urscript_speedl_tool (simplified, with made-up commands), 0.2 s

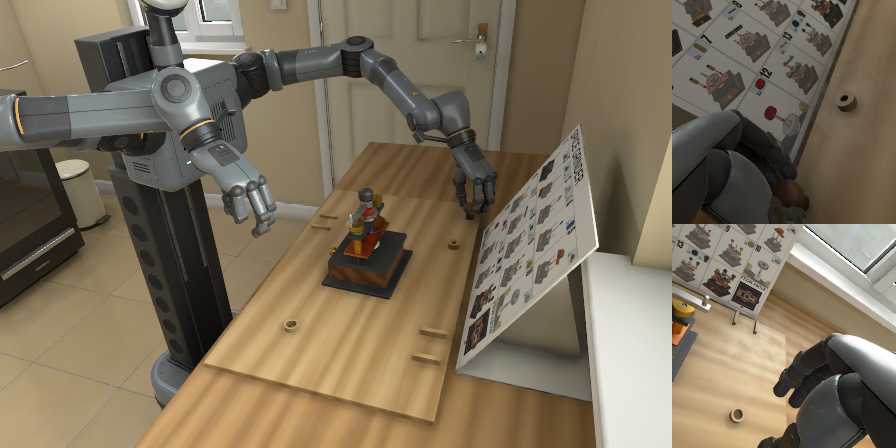R -168 401 689, 0 100 0, 75 1 -66, 40, tips 17 19 124, 26 75 125, 6 75 124, -13 40 66. L 266 563 977, 0 100 0, -48 0 88, 24, tips 16 -25 124, 25 -65 125, 6 -66 125, -13 -40 66. Base. Camera 610, -3 52 85, 100 7 0

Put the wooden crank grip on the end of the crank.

right: speedl(in_tool([0.000, 0.000, 0.000, 0.00, 0.00, 0.00]), a=5)
right: rq_move(150)
right: set_thumb([0.000, 0.000, 0.000])
right: set_index([0.000, 0.000, 0.000])
right: set_middle([0.000, 0.000, 0.000])
right: set_ring([0.000, 0.000, 0.000])
left: speedl(in_tool([0.000, -0.001, -0.011, 0.00, 0.00, 0.00]), a=5)
left: rq_move(236)
left: set_thumb([0.005, -0.057, -0.016])
left: set_index([-0.001, 0.020, -0.009])
left: set_middle([0.000, 0.022, -0.007])
left: set_ring([0.000, 0.000, -0.016])
set_base([0.000, 0.000, 0.00])
